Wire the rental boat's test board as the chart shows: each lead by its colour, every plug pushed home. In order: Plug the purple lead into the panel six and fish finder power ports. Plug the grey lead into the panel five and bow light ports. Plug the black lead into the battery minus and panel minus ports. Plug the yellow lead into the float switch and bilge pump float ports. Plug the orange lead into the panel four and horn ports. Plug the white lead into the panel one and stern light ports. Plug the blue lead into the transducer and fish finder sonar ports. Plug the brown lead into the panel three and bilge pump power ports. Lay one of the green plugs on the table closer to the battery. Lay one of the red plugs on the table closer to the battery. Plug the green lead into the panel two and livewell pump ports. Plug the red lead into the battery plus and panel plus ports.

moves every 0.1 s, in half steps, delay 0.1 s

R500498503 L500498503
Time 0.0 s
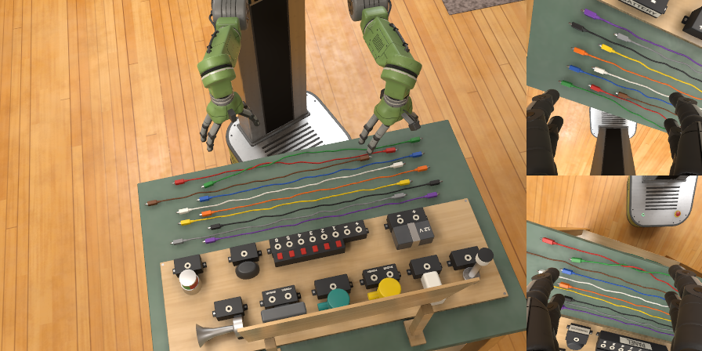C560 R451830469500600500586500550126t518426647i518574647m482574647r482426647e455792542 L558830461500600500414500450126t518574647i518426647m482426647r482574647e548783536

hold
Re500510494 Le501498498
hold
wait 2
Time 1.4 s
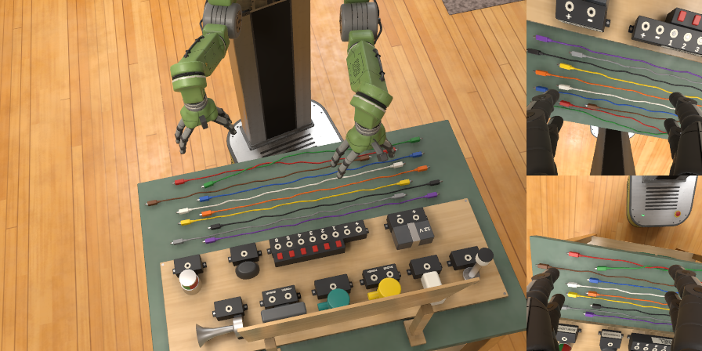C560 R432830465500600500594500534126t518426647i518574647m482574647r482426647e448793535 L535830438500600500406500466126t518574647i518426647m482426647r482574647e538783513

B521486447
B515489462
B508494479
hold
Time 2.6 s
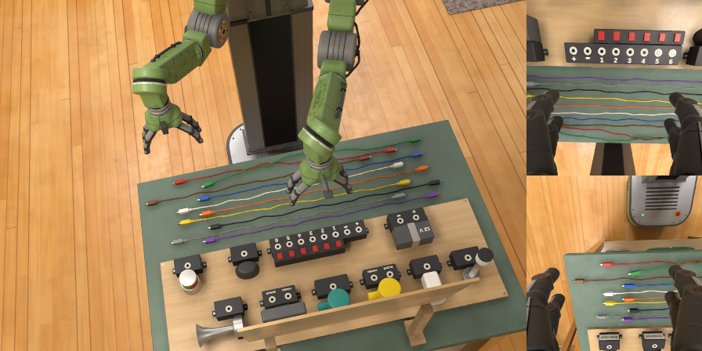C560 R411830464500600500598500518126t518426647i518574647m482574647r482426647e440793531 L509830420500600500402500482126t518574647i518426647m482426647r482574647e525783494

hold
R510498495499500502500t500505500i500495500m500495500r500505500 L510498503497486500500t500494500i500506500m500506500r500494500
R519498487496500502500t500511500i500489500m500489500r500511500 L517496504496470502500t500489500i500511500m500511500r500489500
R528496479495500503500t500512500i500489500m500489500r500511500e496502499 L526496506496456502500t500488500i500512500m500512500r500488500
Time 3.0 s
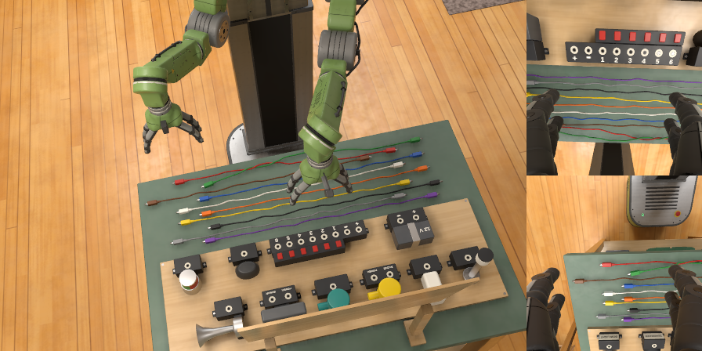C560 R412830464500600500598500518126t518427647i518573647m482573647r482427647e440794531 L510829420500600499402500478126t518573647i518427647m482427647r482573647e525783494

R535496475495500503500t500510499i500489499m500489499r500511499e497498497 L532494509493446502500t500491500i500511500m500511500r500489500
R539494470493500502500t500507500i500489500m500489500r500511500e494496495 L538492511492436503500t500494500i500511500m500511500r500489500
R543492468490500502500t500505500i500489500m500489500r500511500e495500493 L541492514490430505500t500495500i500511500m500511500r500489500e509510511
R544490467489500501500t500505500i500488500m500488500r500512500e495500493 L539492513490428505500t500495500i500511500m500511500r500489500e516518524
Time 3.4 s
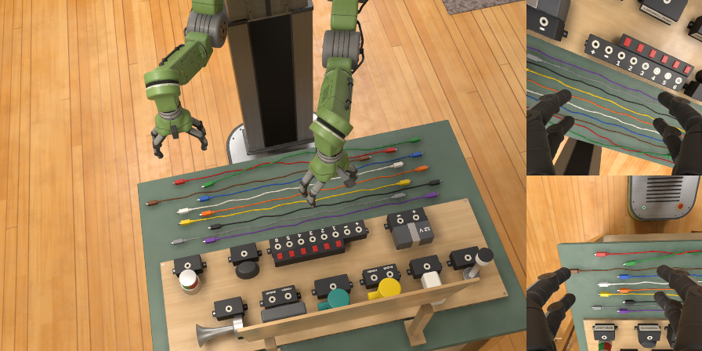C560 R419829458498600496598503517100t518441646i518558647m482558647r482442647e439794530 L516828421499600494418496442101t518559647i518442647m482442647r482558647e528787498

R546492465489500501500t500506500i500489500m500489500r500511500e498498496 L538492514490428505500t500493500i500511500m500511500r500489500e515524523
R543492465489500501500t500507500i500489500m500489500r500511500 L537492516491430508500t500492500i500511500m500511500r500489500
R543490465489498501500t500508500i500495500m500495500r500505500 L535490514492430509500t500492500i500510500m500510500r500490500
R543488465490498499500t500509500i500495500m500495500r500505500 L534490516491428511500t500492500i500505500m500505500r500495500
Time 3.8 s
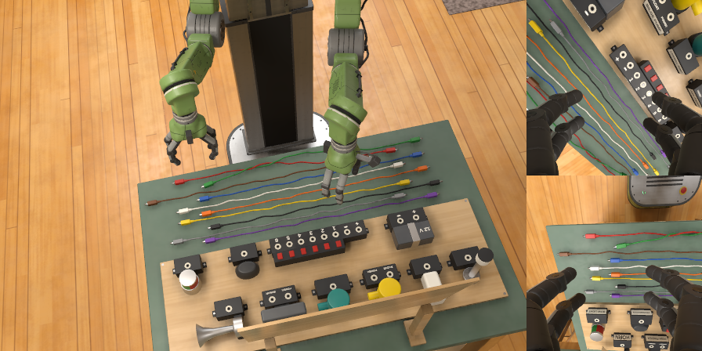C560 R428828450496599489598506517080t518448647i518544647m482544647r482456647e438794529 L525827424499599486460487409080t518551647i518455647m482455647r482545647e532792504

R543488465490500499500t500509500i500496500m500496500r500504500 L533490517491428511500t500491500i500503500m500503500r500497500
R543488465488500498500t500499500i500499500m500499500r500501500 L530488518491430511500t500496500i500501500m500501500r500499500
R543486465488500498500t500508499i500483497m500483497r500517497 L528488516491430513500t500493499i500516497m500516497r500484497
R541486467488500498500t500502500i500498500m500498500r500502500 L527490515490430515500t500499500i500501500m500501500r500499500
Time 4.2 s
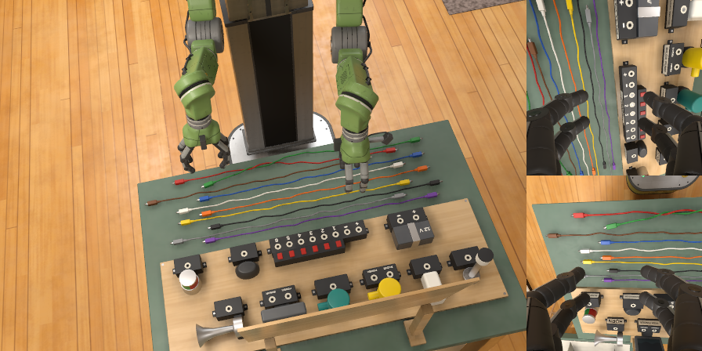C560 R438825442496598481598507517066t518457647i518540647m482540647r482460647e438795524 L532824426500598479513479403065t518542647i518461647m482461647r482539647e534796510

R543486465488500495500t500505500 L527488515490430515500t500493499i500507499m500507499r500493499
R543484465488498495500 L525486514491430516500t500499500i500493501m500493501r500507501
R543482465488498495500 L522486514490430518500
R540482466488500495500 L521486513490430518500
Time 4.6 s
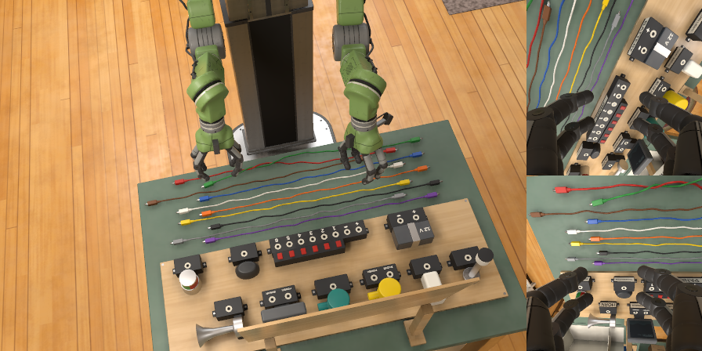C560 R447822433498596474598507517059t518461647i518536647m482536647r482464647e439796518 L537822429502596472562477425053t518537646i518467646m482467646r482533646e536799514

R540482466490500494500i500501500m500501500r500499500 L521484510489430519500
R543482465490498494500 L521484510489432522500
R541480467490498494500 L519484508489432522500
R537482469490500494500 L518484507489438519500
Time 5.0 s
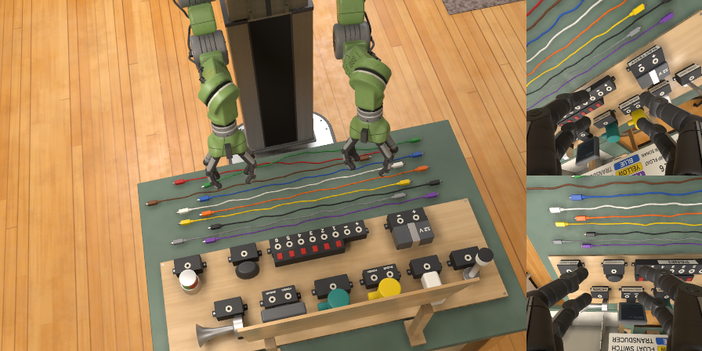C560 R456819425501594467599504517060t518462647i518538647m482538647r482462647e441797512 L542819431504594465594485469060t518538646i518462647m482462647r482538647e536801518

R532482472491500492500 L515484505490446518500
R525486480492498494500 L512488505493456515500
R517488486 L509490502494468510500
R511494493497500497500 L504492501496484505500
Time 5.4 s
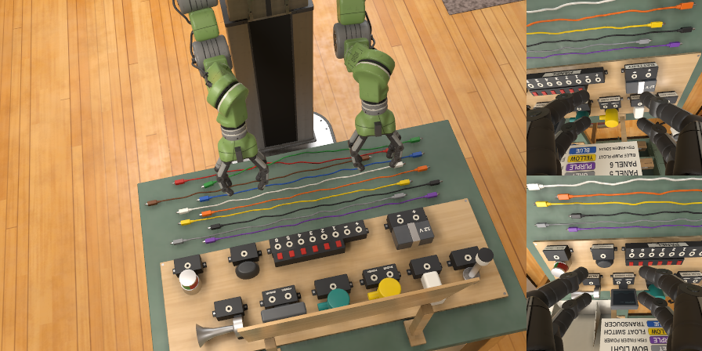C560 R463815419506592461599501517060t518462647i518538647m482538647r482462647e443797508 L545816432506592461599497510060t518538646i518462647m482462647r482538647e537802520

L502496501499496502500
hold
hold
hold
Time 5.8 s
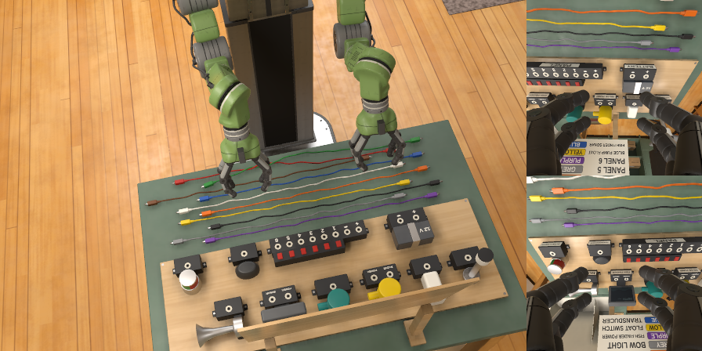C560 R465815417507591460599500517060t518462647i518538647m482538647r482462647e443797507 L546815431507591460599500517060t518538646i518462647m482462647r482538647e537802520

hold
R497498503 L499498504
hold
R499498504
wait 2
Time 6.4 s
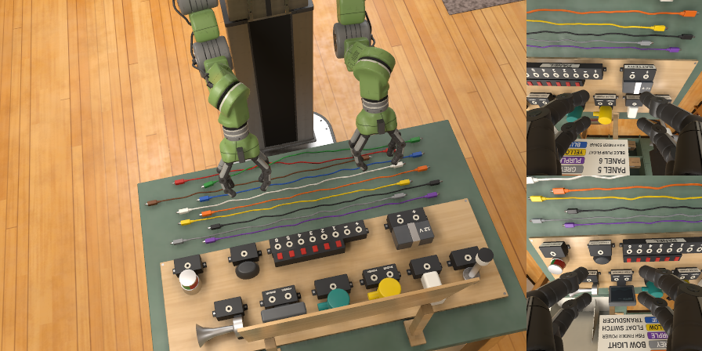C560 R465815418507591460599500517060t518462647i518538647m482538647r482462647e443797507 L546815432507591460599500517060t518538646i518462647m482462647r482538647e537802520

hold
R499502502e502508494 L500502503
R499512502e502518494 L500512503
R500524503e501528496 L499526502
R502536501e500538497 L499538502e500532503
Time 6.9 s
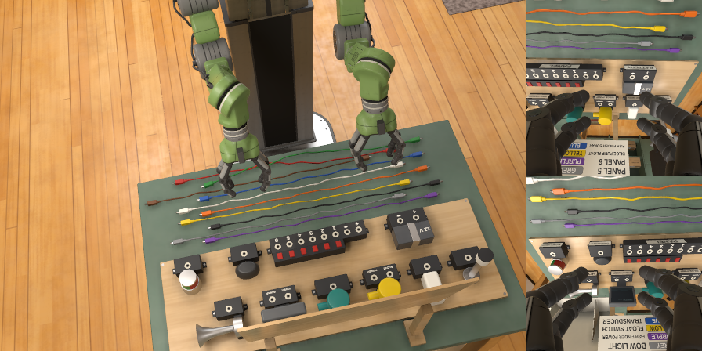C560 R464816418507591460599500517060t518462647i518538647m482538647r482462647e443799507 L546816432507591460599500517060t518538646i518462647m482462647r482538647e537804520

R502548501e500550497 L499548502e500544503
R500556503e499552502 L500556503e500550503
R500558503e499552504 L502556501e500550503
R499552502e500548500 L500550503e502548501
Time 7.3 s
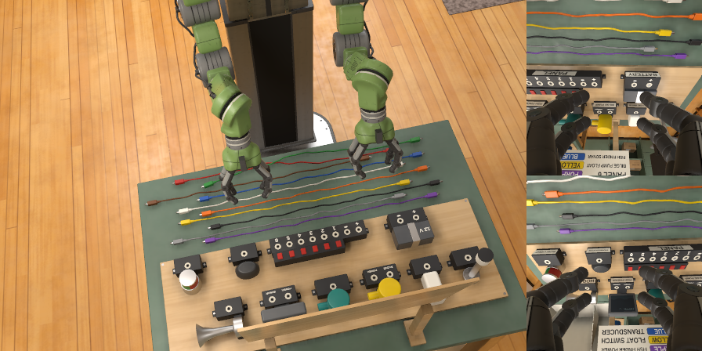C560 R465826418507591460599500517060t518462647i518538647m482538647r482462647e443809507 L546827432507591460599500517060t518538646i518462647m482462647r482538647e537813521

R499546502e500546500 L500546503e500546500
R500540503e500544497 L499542502e500544497
R500540503e500544497 L499540502e500542497
R499542502e500542497 L499540502e500542497
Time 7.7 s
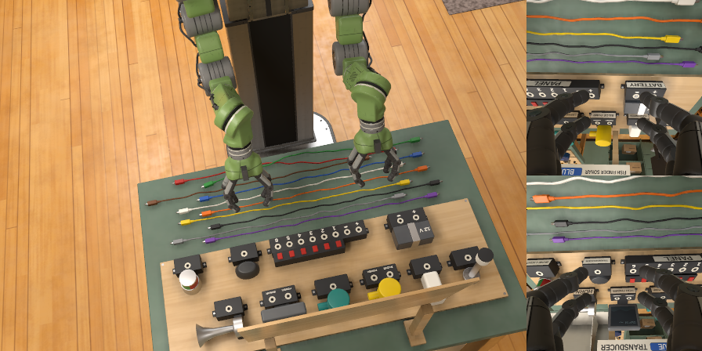C560 R465837418507591460599500517060t518462647i518538647m482538647r482462647e443819507 L546837432507591460599500517060t518538646i518462647m482462647r482538647e537823521

R499540502e500542497 L500542503e501542498
R500538503e501542496 L502538501e501542496
R500528503e501538493 L502528501e502540491
R500514500e501522493 L499514502e501524493
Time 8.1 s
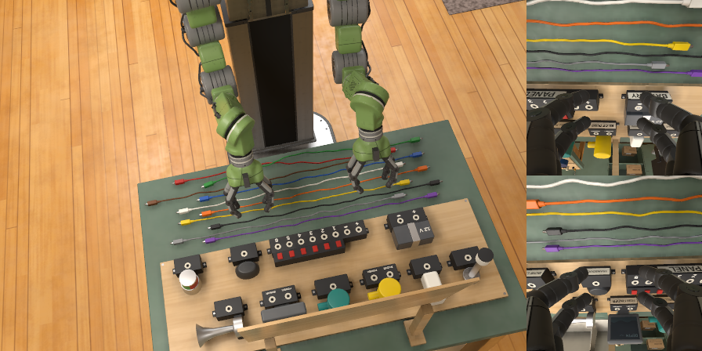C560 R465846418507591460599500517060t518462647i518538647m482538647r482462647e443828507 L546846432507591460599500517060t518538646i518462647m482462647r482538647e537832521

hold
R500500503
hold
hold
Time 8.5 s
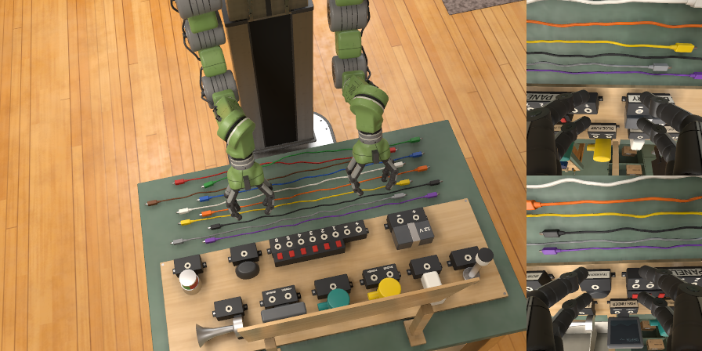C560 R465848418507591460599500517060t518462647i518538647m482538647r482462647e443831507 L546848432507591460599500517060t518538646i518462647m482462647r482538647e537835520

hold
R496498502503492505500t500506500i500494500m500494500r500506500 L507498504504506495500t500495500i500506500m500506500r500494500
R492494501505484512500t500511500i500489500m500489500r500511500 L513494506508516491500t500489500i500511500m500511500r500489500
R486490501507476519500t500512500i500488500m500488500r500512500 L519492508513526485500t500488500i500512500m500512500r500488500
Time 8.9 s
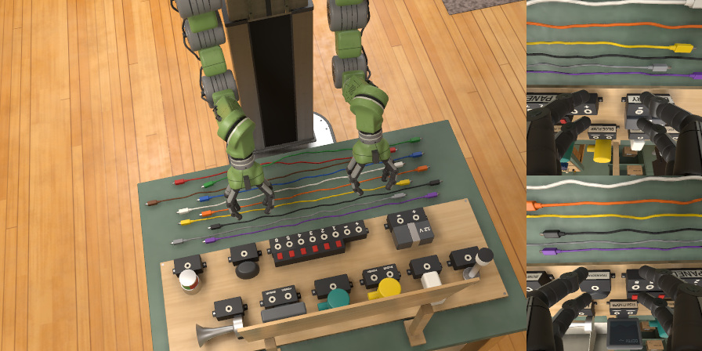C560 R464848418506592461598501519058t518463647i518537647m482537647r482463647e443831506 L546848432507592460599498515058t518537646i518463647m482463647r482537647e537835520

R482490503510468525500t500512500i500488500m500488500r500512500 L526490509517532480500t500488500i500512500m500512500r500488500
R479492500512462529500t500512500i500487500m500487500r500513500 L532492512521538476500t500488500i500512500m500512500r500488500
R477494499514458530500t500504499i500494499m500494499r500506499 L536494513523544473500t500497499i500505499m500505499r500495499
R476496500514456533500t500515494i500478491m500478491r500522491 L536496513525544474500t500485495i500522492m500522492r500478492
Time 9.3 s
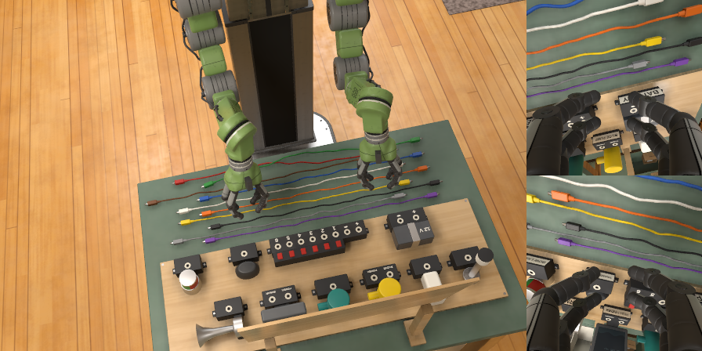C560 R461847418498595468590516541029t518478647i518523647m482523647r482477647e444826502 L552847434512594470598484491029t518522647i518477647m482477647r482523647e538832516

R477498502514456533500t500504500i500496500m500496500r500504500 L536498510523544473500t500497500i500504500m500504500r500496500
R479500500514458533500t500509498i500488496m500488496r500512496 L535500509523544473500t500493498i500510497m500510497r500490497
R479502497514458533500t500517492i500477488m500477488r500523488 L533502510523544473500t500484493i500523489m500523489r500477489
R481506497513456534500t500500501i500499501m500499501r500501501 L532506509525546471500t500500501i500501500m500501500r500499500
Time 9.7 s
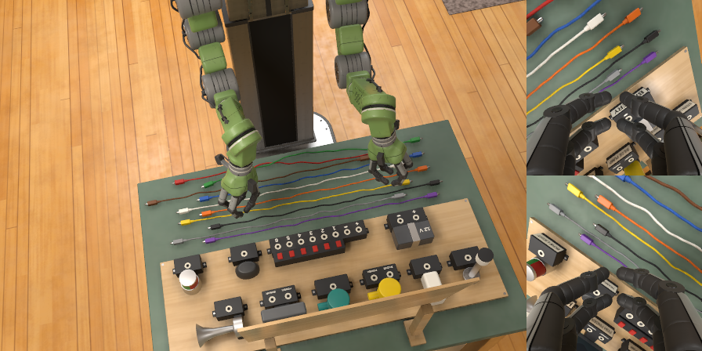C560 R455846418485596475566529570008t518487645i518511644m482511644r482489644e446821500 L560846436523595481585471456009t518514645i518488644m482488644r482512644e539827514

R483508499513456534500t500492504i500511506m500510505r500490505 L529510506525546471500t500493498i500510496m500511496r500489496
R486510498514456533500i500512505 L525510505522544471500t500507503i500488505m500490504r500510504
R486512498514456533500 L522512505522544471500t500506503
R488514498514456533500t500499500 L519514506523544473500
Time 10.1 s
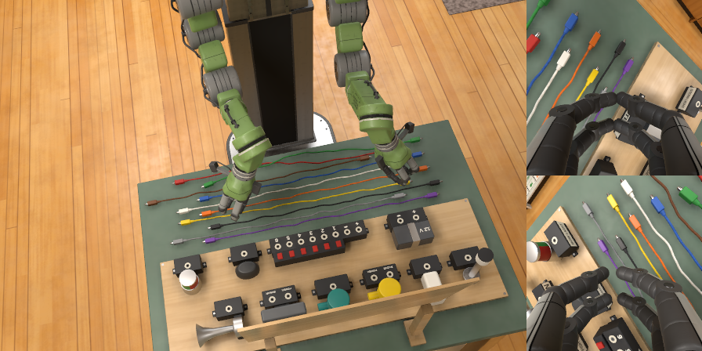C560 R451848417469592478531532589011t518486646i518512646m482513646r482487646e447818499 L567848438537592488558467425000t518509644i518495642m482493643r482507643e538825514

R493516499514458533500m500501500r500499500 L517516504523544473500t500503501
R497518497512458532500 L513516500523544473500
R500518497512456532500 L507518501523544473500
R503520500514456533500 L502520501523546473500
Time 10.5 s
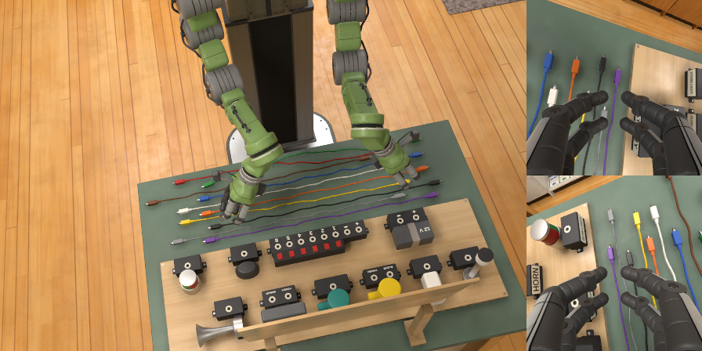C560 R449852416454585475493525597015t518485646i518516646m482515647r482485647e449818501 L572852438552585489523474406015t518515647i518485646m482485646r482515646e536827516

R507520501512458532500 L498520499522544474500
R510520501511460530500 L494518498519540474500
R512518502511464528500 L491518498517536477500
R510512501509472521500 L490514497514530483500
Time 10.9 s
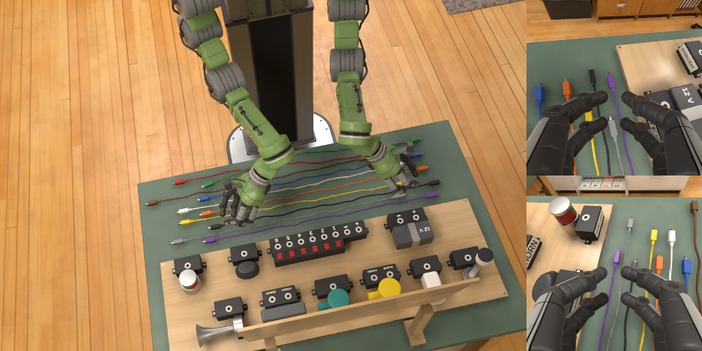C560 R450856415444576467459510591015t518485646i518516646m482516647r482484647e450820504 L572856437563576484488490401015t518516646i518485646m482485646r482515646e534829521

R507508501504480514500 L491510498510520488500
R504506501502488507500 L494504500505510494500
L497500503501504498500
R500498503500500500500
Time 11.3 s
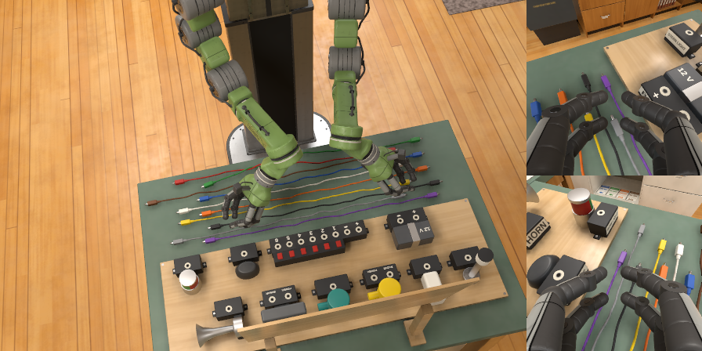C560 R452858415442571461444500583015t518485646i518516646m482516647r482484647e450822506 L570858436568571480471500404015t518516646i518485646m482485646r482515646e534831524

R500498503
L504500501498498499500
L524508497498496490500
L545518494496492480500
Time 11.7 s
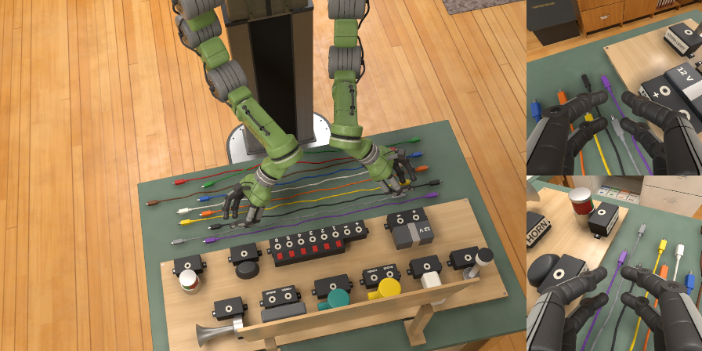C560 R452858415442571461444500583015t518485646i518516646m482516647r482484647e450822506 L571858436568571480471500404015t518516646i518485646m482485646r482515646e534831524

L553524493492488475500
L552528494492486472500
L542532497493486471500
L531532498493486471500
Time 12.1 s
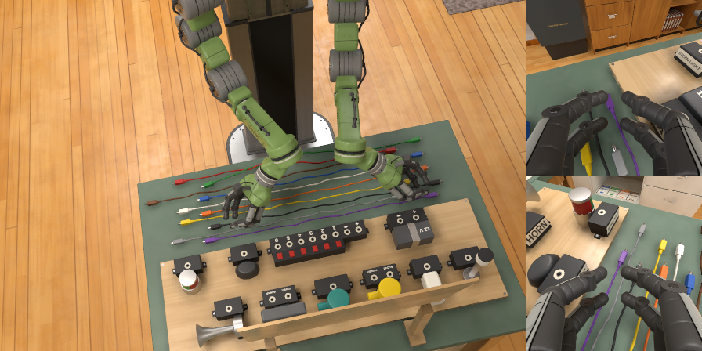C560 R452858415442571461444500583015t518485646i518516646m482516647r482484647e450822506 L582863435580558484479501402015t518516646i518485646m482485646r482515646e534832522

L518526500492490475500
L509518502494494482500
L502512504
L500508503
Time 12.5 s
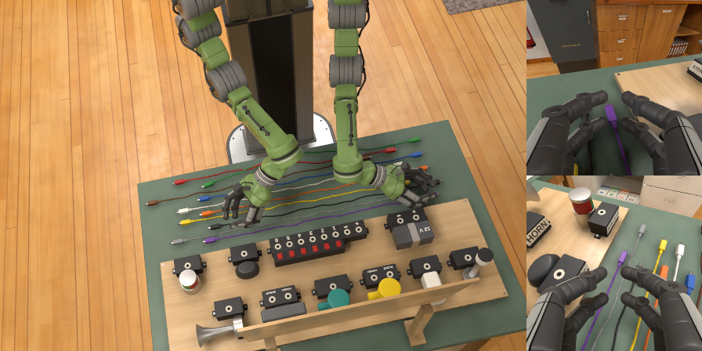C560 R452858415442571461444500583015t518485646i518516646m482516647r482484647e450822506 L587868434590542488487500401015t518516646i518485646m482485646r482515646e534833518

L500506503500500500500
hold
hold
Lt500498500i500502500m500502500r500498500
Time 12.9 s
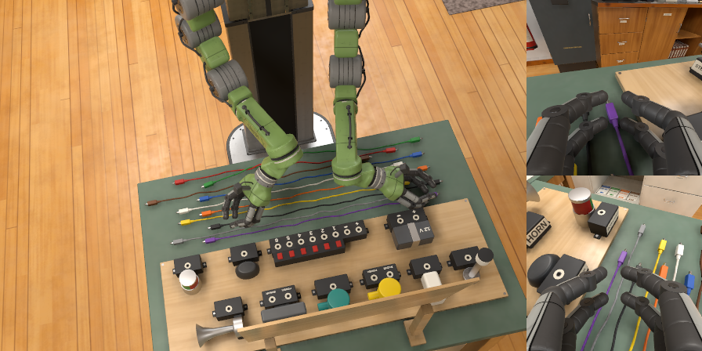C560 R452858415442571461444500583015t518485646i518516646m482516647r482484647e450822506 L587870435591541489488499401015t518516646i518485646m482485646r482515646e534833518

Lt500495500i500504500m500504500r500496500
hold
Lt500495500i500504500m500505500r500496500
Lt500495500i500504500m500505500r500496500
Li500504500m500505500r500496500
